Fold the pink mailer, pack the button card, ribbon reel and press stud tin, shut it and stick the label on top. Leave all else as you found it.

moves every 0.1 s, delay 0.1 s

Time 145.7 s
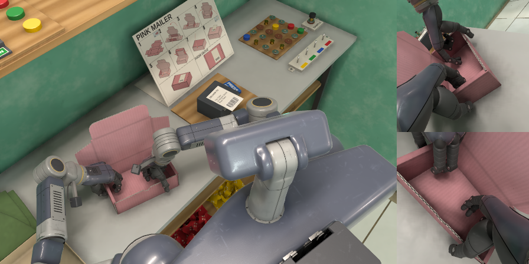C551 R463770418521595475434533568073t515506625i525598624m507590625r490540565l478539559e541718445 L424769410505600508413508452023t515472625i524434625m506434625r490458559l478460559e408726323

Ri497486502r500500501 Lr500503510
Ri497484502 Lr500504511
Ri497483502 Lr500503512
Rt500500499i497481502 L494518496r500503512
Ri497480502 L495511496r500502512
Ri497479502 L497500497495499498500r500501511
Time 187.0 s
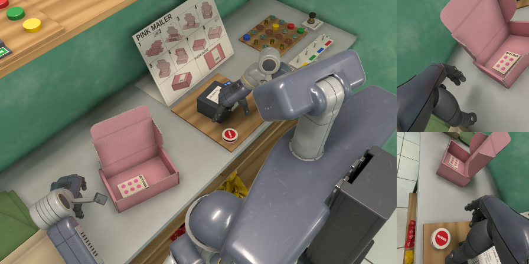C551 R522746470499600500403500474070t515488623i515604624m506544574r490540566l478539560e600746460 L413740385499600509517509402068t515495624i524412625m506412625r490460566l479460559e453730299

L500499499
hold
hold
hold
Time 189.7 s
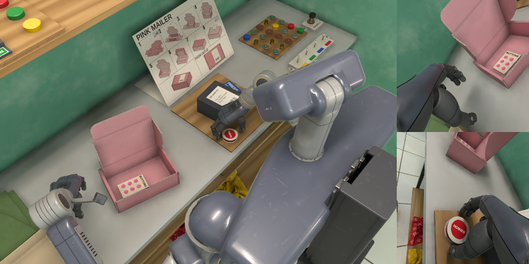C551 R522770470500600500404500473071t515504624i524590626m506590625r490540566l479539560e600757442 L413740384499600509517509402068t515495624i524412625m506412625r490460566l479460559e453730300

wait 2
R501503500t500506500i500496500m500495500
R501507500
Ri500496500m500495500
R501502500t500505500i500496500m500495500
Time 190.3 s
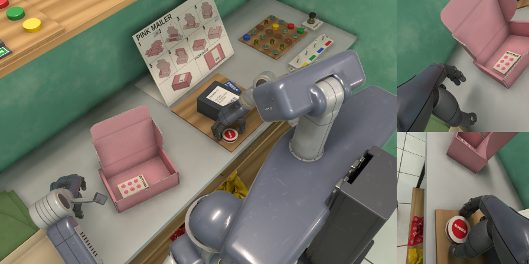C551 R522772470500600500404500473064t515508624i523587626m506587625r490540566l479539560e599758440 L413740384499600509517509402068t515495624i524412625m506412625r490460566l479460559e453730299

Rt500505500i500496500m500495500
Ri500496500m500495500
Rt500504500i500495500m500495500
Rt500504500i500495500m500495500
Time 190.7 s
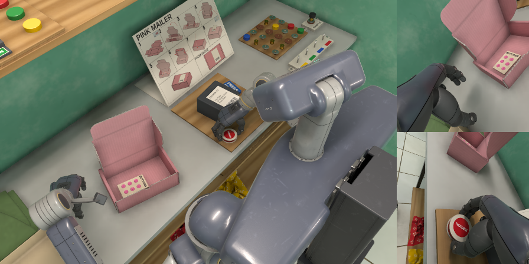C551 R522773470500600500404500473053t515513624i523582626m506581625r490540566l479539560e599758440 L413740384499600509517509402068t515495624i524412625m506412625r490460566l479460559e453730299

Rt500499500i500495500m501500500
R501498500t501504500i500499500m500498500
R501494500t501511499i500497499m500496499r500500498l500500498
R501487499t501519498i499494499m499492498r500500497l500500497
R501472499i499492499
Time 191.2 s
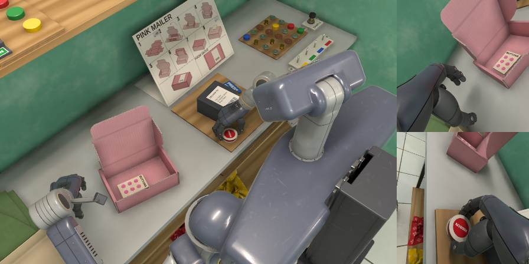C551 R522771471500600500404500473051t515514624i524580626m506580625r490540565l479539559e600758441 L413740384499600509517509402068t515495624i524412625m506412625r490460566l479460559e453730299

R501458499t501518497i499490499m500490498r500500497l501500497
R500451498500501500500r500500497e502477539
R497453495500502500500l501501498e499475538
R488464484499507500500r500500497l500500498
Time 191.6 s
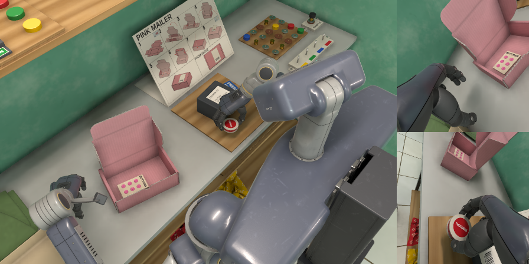C551 R522755470500600501403500474049t515515624i524580625m506579625r490540561l479539556e600751454 L413740384499600509517509402068t515495624i524412625m506412625r490460566l479460559e453730300

R478476471499513500500
R472487464500516500500r500501497l500500498
R470495461500517500500
R470498461500517501500
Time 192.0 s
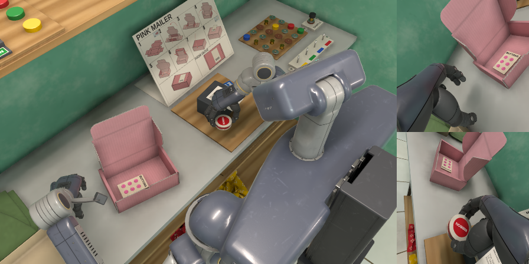C551 R513743459501600500400501490049t515515624i524580625m506579625r491540558l479539553e593746464 L413740384499600509517509402068t515495624i524412625m506412625r490460566l479460559e453730299

R470498461500517501500t500518497r499501499l500501499
R470498461500518500500e449489516
R470498462500518500500e442485512
R468499463500516501500r500501499l500501499e438486502
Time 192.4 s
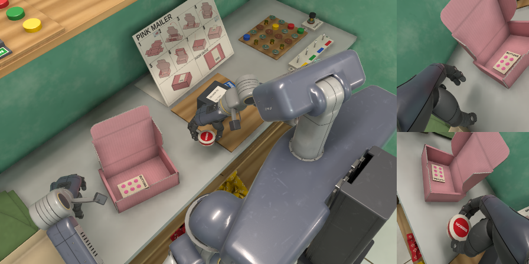C551 R500743442501600501401501517049t515515624i524580625m506579625r490542557l479540552e574743470 L413740384499600509517509402068t515495624i524412625m506412625r490460566l479460559e453730299

R465500465500515501500e437487493
R462502468499514501500e442487487
R460503471499513500500
R460504474500512500500
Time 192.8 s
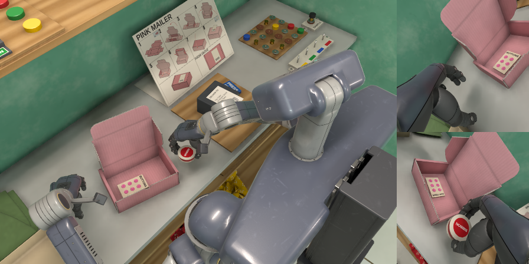C551 R484743427500600500408500539049t514515624i524580625m506579625r490542556l478541551e547736467 L413740384499600509517509402068t515495624i524412625m506412625r490460566l479460559e453730299

R460505479500512501500
R462505493500514501500
R468504507500515501500e482490490 L502499500
R482502509500509501500
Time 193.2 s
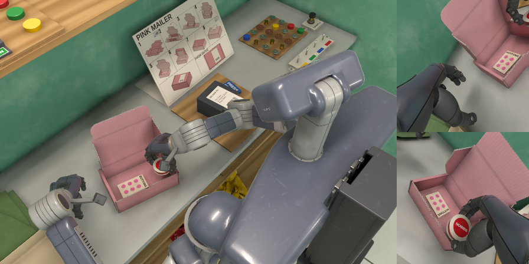C551 R465745419501600500418501557049t514515624i524580625m506579625r490542556l478541551e529732457 L413740384499600509517509402068t515495624i524412625m506412625r490460566l479460559e453730299

hold
hold
R502499501500500501500
R501502501
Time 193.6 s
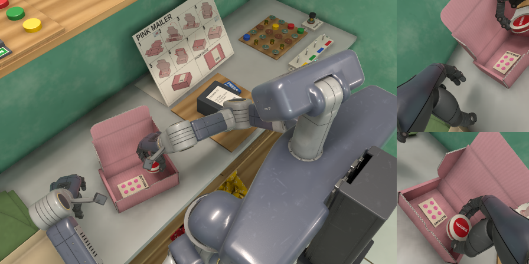C551 R461746421500600500423500564049t514515624i524580625m506579625r490542556l478541551e527730457 L413740384499600509517509402068t515495624i524412625m506412625r490460566l479460559e453730299

R498516506
R495530512
R495536513
R495537511e516514502
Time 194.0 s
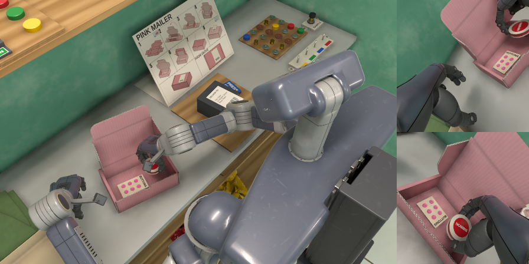C551 R459753423500600500423500564049t514515624i524580625m506579625r490542556l478541551e531733457 L413740384499600509518509402068t515495624i524412625m506412625r490460566l479460559e453730299

R497538507e514513500
R499536503e513513498
R501526502
R501515501
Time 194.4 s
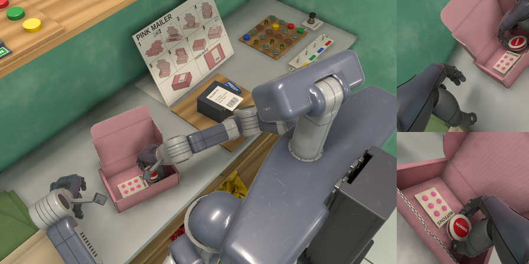C551 R457770427500600500423500564049t514515624i524580625m506579625r490542556l478541551e537740457 L413740384499600509517509402068t515495624i524412625m506412625r490460566l479460559e453730299

R502507500
hold
hold
Rt502518497m500492498
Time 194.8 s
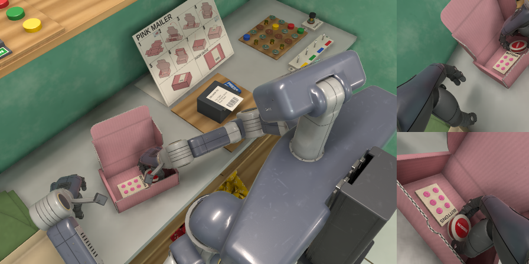C551 R457773427499600500423499564049t514515624i524579625m506579625r490542556l478541551e539741457 L413740384499600509518509402068t515495624i524412625m506412625r490460566l479460559e453730299

Rt502514498i499494499m500494499
Rt501505500i500498500m500498500
Rt500499500i500501500m500501500
Rt500498500i500502500m500502500
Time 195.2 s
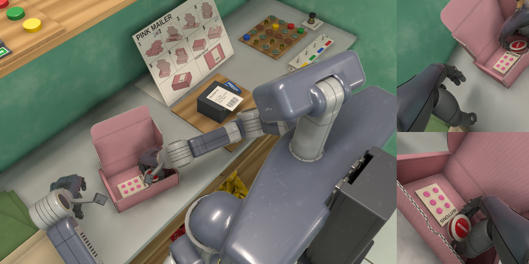C551 R457773427499600500423499564051t514514624i524580625m506579625r490542556l478541551e539741457 L413740384499600509517509402068t515495624i524412625m506412625r490460566l479460559e453730299

Rt500497500i500503500m500503500
Rt500496500i500504500m500504500
Rt500492500i500507500m500506500r500500503l500499501
Rt500492500i500505500r500499504l501498505
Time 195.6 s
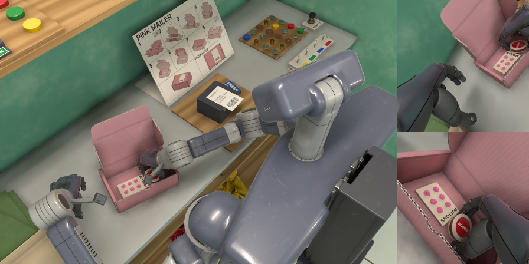C551 R457774427500600500423500564057t514511624i524584625m506583625r490542556l478541551e539741457 L413740384499600509517509402068t515495624i524412625m506412625r490460566l479460559e453730299

Rt501493500m500504500r500498507l500499504
R501499500m500503501r500500504l500499503
Rt501501500m500503501r500500503l500500502
Rt500502500r500500502
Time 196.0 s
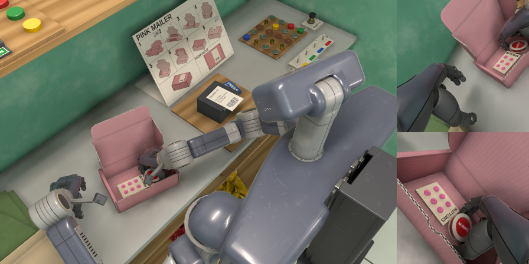C551 R457774427500600500423500564068t515504624i524588625m506587625r490541562l478540556e539741457 L413740384499600509517509402068t515495624i524412625m506412625r490460566l479460559e453730299

Rl500500502
R501498500m500502500r500500502
R501495500t500501500r500500502l500500502
R501485500m499500500
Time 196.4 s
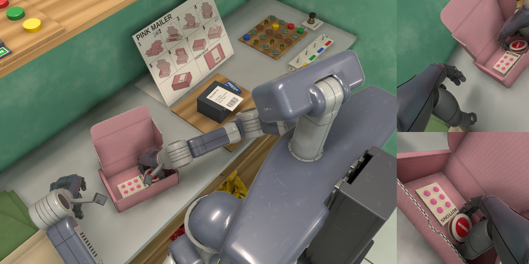C551 R457773427500600500423500564068t515505624i524588625m506589625r490541565l478540558e539741457 L413740384499600509517509402068t515495624i524412625m506412625r490460566l479460559e453730299

R502472499m500499500r500499501l501500501
R505460493m500498500
R509452486500501500500e478480500
R515454478l500500501e476479496
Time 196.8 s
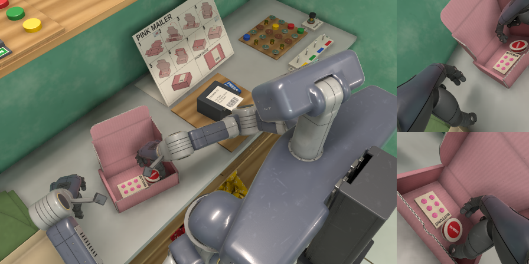C551 R458760425500600500423500564067t515506624i524588625m506588625r490540566l479540559e535738457 L413740384499600509517509402068t515495624i524412625m506412625r490460566l479460559e453730299

R522461476500502499500e480485493
R535473490500502500500e495488506
R545484509500502500500e512474534
R550491523499503499500e524466547
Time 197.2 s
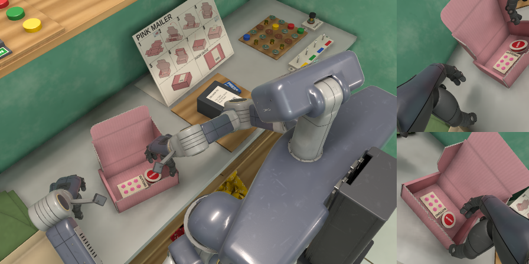C551 R470745419499600500425499566066t515506624i524588625m506587625r490540566l478540560e528730457 L413740384499600509518509402068t515495624i524412625m506412625r490460566l479460559e453730299

R549495531e535472544
R543497536500502499500e545475542
R537498542e556470540
R530501547500502499500e565469535
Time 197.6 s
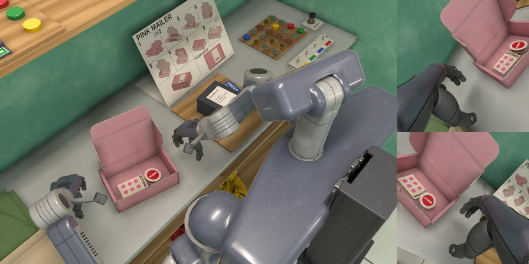C551 R489742433499600500427499568066t515506624i524588625m506587625r490540566l478540560e542718477 L413740384499600509517509402068t515495624i524412625m506412625r490460566l479460559e453730299

R524502550e569480524
R521502552499502500500e569493511
R521502552
R520502552500501500500
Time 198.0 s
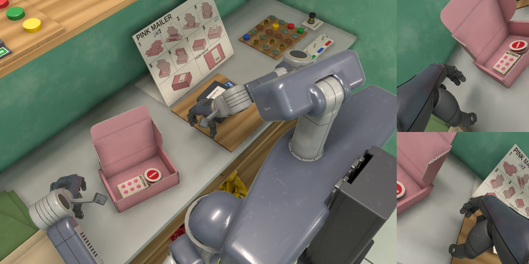C551 R499743456500600500429500570066t515506624i524588625m506587625r490540566l478540560e572709488 L413740384499600509518509402068t515495624i524412625m506412625r490460566l479460559e453730299

R520502551501502500500
R520502551
R519502551500502500500
R519501552500502500500
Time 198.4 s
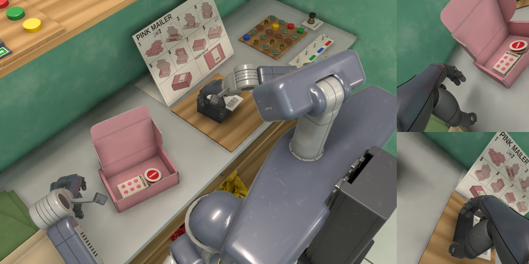C551 R508744479500600500430500572066t515506624i524588625m506587625r490540566l478540560e597712484 L413740384499600509517509402068t515495624i524412625m506412625r490460566l479460559e453730299

R520501552
R520502551501502500500
R519502550e516500492
R519502550500501500500e511497495
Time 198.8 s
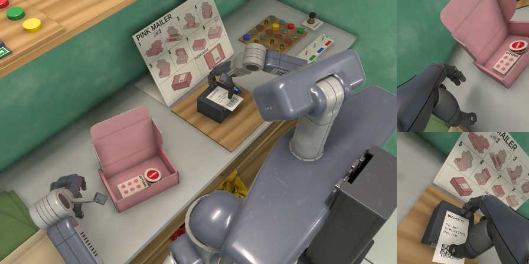C551 R516745502500600500432500573066t515506624i524588625m506587625r490540566l478540560e610713478 L413740384499600509517509402068t515495624i524412625m506412625r490460566l479460559e453730299

R520501551500502500500e507497497
R520501551e503498499
R518501547501502501500e500497501
R511501528
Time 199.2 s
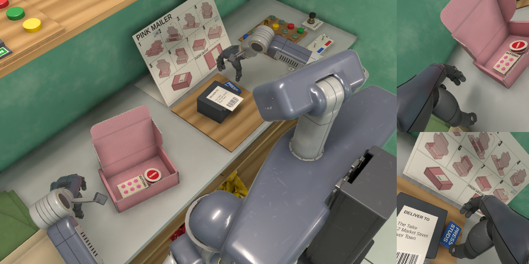C551 R524746525500600499434501575066t515506624i524588625m506587625r490540566l478540560e613712477 L413740384499600509517509402068t515495624i524412625m506412625r490460566l479460559e453730299

R504500508501500500500
hold
hold
hold
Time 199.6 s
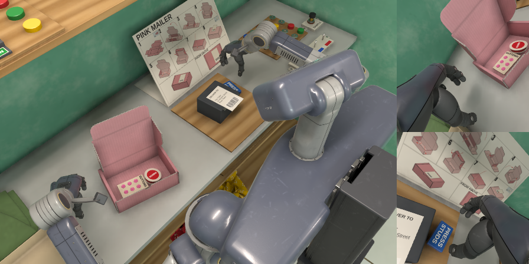C551 R526746530500600500434500575066t515506624i524588625m506587625r490540566l478540560e613711477 L413740384499600509517509402068t515495624i524412625m506412625r490460566l479460559e453730299

hold
hold
L500500499
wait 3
Rm500499500
R501499500t500496501i498505501m499488496
Rt500489501i495511501m499466479
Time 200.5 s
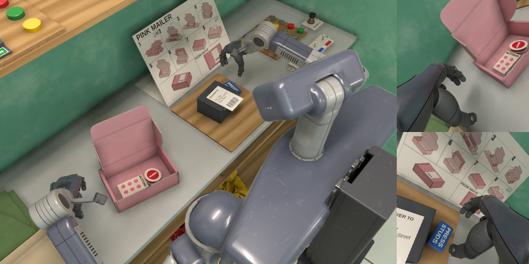C551 R526746530500600500434500575066t515506624i524588625m506587625r490540566l478540560e613712477 L413740384499600509518509402068t515495624i524412625m506412625r490460566l479460559e453730299

Rt500485499i494515499m500461462
Rt500487498i494512498m501472459
Rt500492498
hold
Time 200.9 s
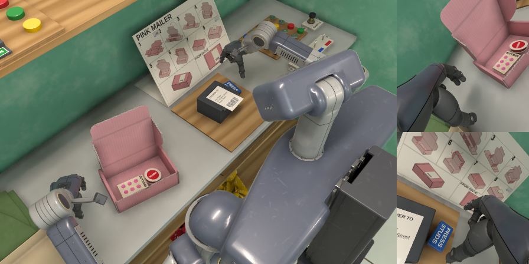C551 R526746530500600500434500575070t515490624i517605624m506545584r490540566l478540560e613711477 L413740384499600509517509402068t515495624i524412625m506412625r490460566l479460559e453730299

Rm500499494
Rm500500495
R500506498500503500500t500504501i499496501
R500518498500507500500
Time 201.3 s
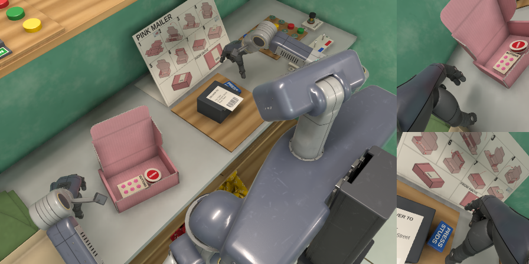C551 R526747530500600500435500576071t515488623i516604624m506544575r490540566l478540560e613711477 L413740384499600509517509402068t515495624i524412625m506412625r490460566l479460559e453730299

R500529498500507500500t500504501
R501535498t500506501i500499500l500500499
R501538499t500501500i500503499l500499500e498518493
R501539500t500505501i500501500r500500499l501500499e498516493
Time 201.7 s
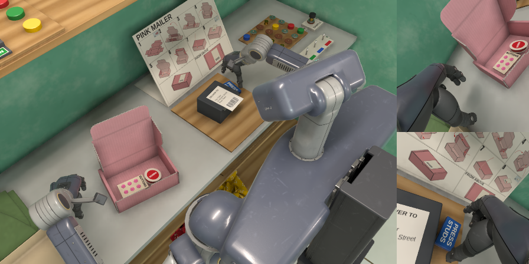C551 R526760529500600500440500580060t515495625i515596627m506544574r490540566l478540559e612718475 L413740384499600509517509402068t515495624i524412625m506412625r490460566l479460559e453730299

R501530500t500498500i500505499r499500500l501500500
R501513499r499500500
hold
hold
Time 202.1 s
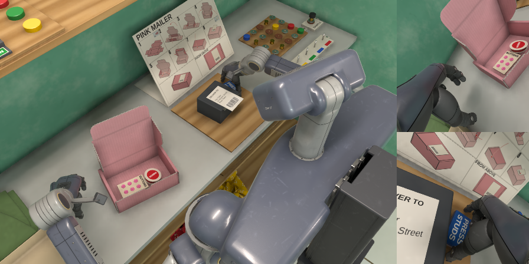C551 R526771529500600500440500580063t515493625i515599626m506544574r490540566l479539559e612724472 L413740384499600509517509402068t515495624i524412625m506412625r490460566l479460559e453730299

Rr501500500
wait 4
R501503500t500504500i500498500
R501506500i500498500
R500505499
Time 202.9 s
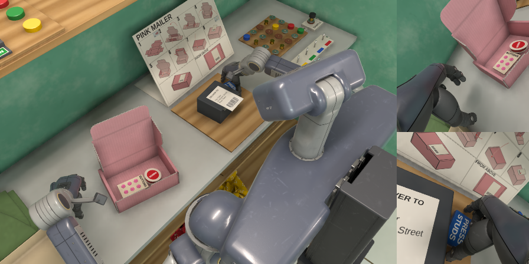C551 R526771529500600500440500580060t515495625i515597626m506544574r490540566l479539559e612724472 L413740384499600509517509402068t515495624i524412625m506412625r490460566l479460559e453730299

Rt500503500i500502499
R501500499t500503499i500504498
Rt500504499i500507498
Rt500504500i500509498
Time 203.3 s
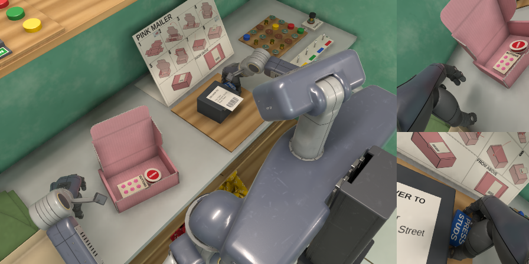C551 R526772529500600500440500580054t515500624i515593627m506544574r490540566l479539559e612725472 L413740384499600509517509402068t515495624i524412625m506412625r490460566l479460559e453730299

Rt500506500
Rt500507500
R500498499
R500493499t500503500i500497500
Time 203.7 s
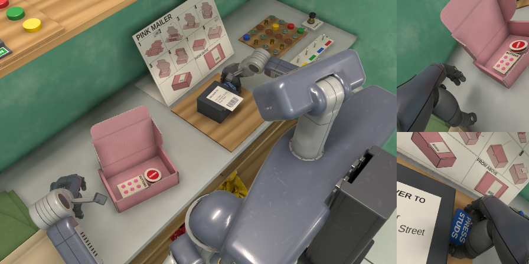C551 R526772529500600500440500580051t515506624i515601625m506544574r490540566l479539559e612725472 L413740384499600509517509402068t515495624i524412625m506412625r490460566l479460559e453730299

R500486500t500508500i500490502m500500498r500500498l500500499
R501471500t500514500i500485503m500500497r500500497l500500497
R501457499t500516499i500486501m500500497e502478510
R500450497t500513499i500490500m500500497r500500497l501500497e501473512
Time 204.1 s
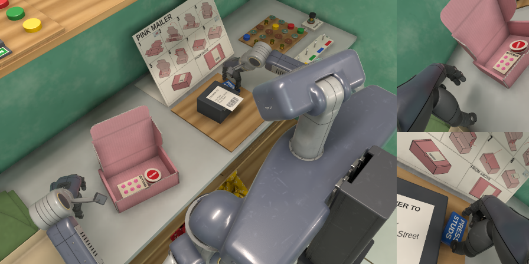C551 R526763530500600500440500580034t515516624i515586628m506544572r491540564l479539557e612722473 L413740384499600509517509402068t515495624i524412625m506412625r490460566l479460559e453730299

R497451492500499500500t500498500i500514497m500500503r499500503l500500503e501475510
R492463476500495500500t500499501i500514497e500483506
R486478461500491500500t500499501i500511498e500491503
R484489453500490500500i500500499m500500501l500500501e499498501
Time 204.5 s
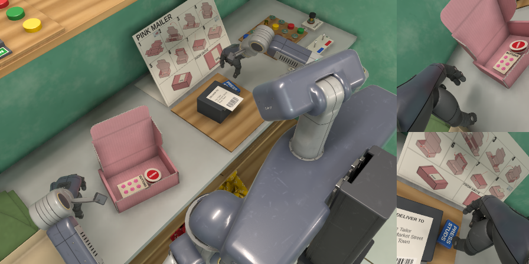C551 R523745522500600500436500577033t515521624i515594626m506544574r490540566l479539559e613712477 L413740384499600509517509402068t515495624i524412625m506412625r490460566l479460559e453730299

R483496450499490500500t500504500i500497500e496500502
R482499450499489500500t500504500
R482499450500488500500i500497500
R482499450500489500500t500502500i500497500
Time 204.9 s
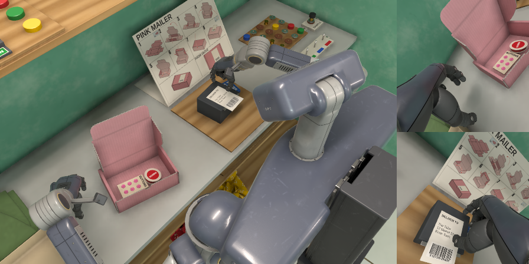C551 R515743500500600500424500565027t515525624i515591626m506544574r490540566l478539560e612712478 L413740384499600509517509402068t515495624i524412625m506412625r490460566l479460559e453730299

R482499450500489500500t500502500i500497500e485499508
R483499450499489500500t500503500i500497500e482496510
R483499450499489500500i500497500e478497511
R482498450500489500500t500503500i500497500
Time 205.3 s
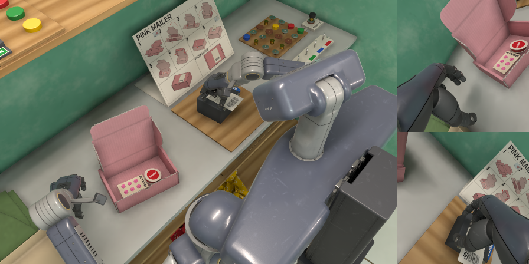C551 R507743478500600500414500552023t516528625i515587626m506544574r490540566l478539560e606712481 L413740384499600509518509402068t515495624i524412625m506412625r490460566l479460559e453730299

R482498450500489500500t500503500i500497500
R483499450499489500500i500496500
R483499450499489500500t499503500e459497509
R483499450500489500500i499496500e454494508
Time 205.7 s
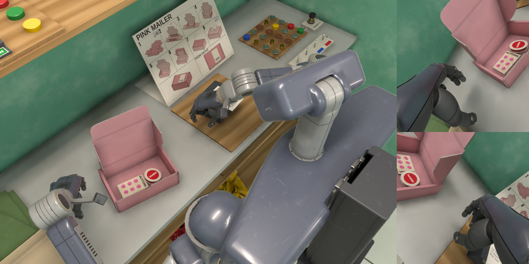C551 R499742456500600500407500537017t516531625i515583626m506544574r490540566l478539560e591712486 L413740384499600509517509402068t515495624i524412625m506412625r490460566l479460559e453730299

R482499451500489500500t500503500i500496500e450495504
R478499453500489500500t500503500i500496500e446496500
R474500455500488500500t500504500i500495500e446497496
R467502461500486501500i500495500e450498491
